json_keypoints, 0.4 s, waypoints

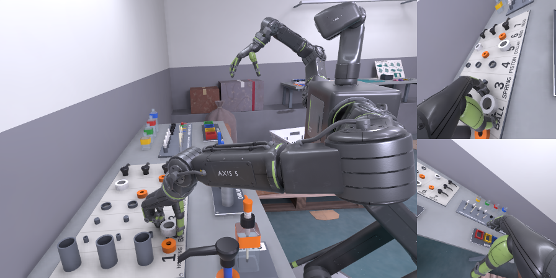R 328 -344 334, 0 0 -100, 100 0 0, 96, tips 15 -12 123, 21 106 124, 4 106 125, -13 107 122, -28 104 102. L 506 329 17, -1 0 -100, -86 52 1, 54, tips 15 -12 125, 23 -81 125, 6 -81 125, -10 -40 66, -21 -39 60. Base. Camera 313 822 413, 16 -94 -31, -99 -15 -4
{"right": {"points": [328.1, -343.6, 454.3, 270.0, -343.5, 334.4, 386.0, -343.5, 334.3], "thumb": [14.9, -12.0, 123.1], "index": [21.1, 105.6, 124.2], "middle": [3.9, 106.3, 125.3], "ring": [-12.5, 106.7, 121.6], "little": [-28.2, 104.3, 102.2]}, "left": {"points": [507.3, 328.2, 136.8, 474.6, 347.7, 17.1, 538.0, 309.3, 16.5], "thumb": [15.1, -12.1, 124.6], "index": [23.2, -81.3, 125.0], "middle": [6.1, -81.4, 125.3], "ring": [-9.8, -40.2, 66.0], "little": [-21.5, -39.1, 59.8]}, "base": [0.0, 0.0, 0.000]}

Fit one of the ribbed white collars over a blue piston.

{"right": {"points": [328.0, -343.7, 454.3, 269.9, -343.6, 334.4, 385.9, -343.6, 334.3]}, "left": {"points": [506.3, 328.3, 137.0, 480.3, 343.7, 17.3, 530.2, 313.5, 16.8], "thumb": [15.2, -19.8, 124.6], "index": [24.0, -71.3, 125.8], "middle": [6.1, -72.4, 125.3], "ring": [-9.9, -39.4, 65.4], "little": [-21.3, -39.1, 59.8]}}
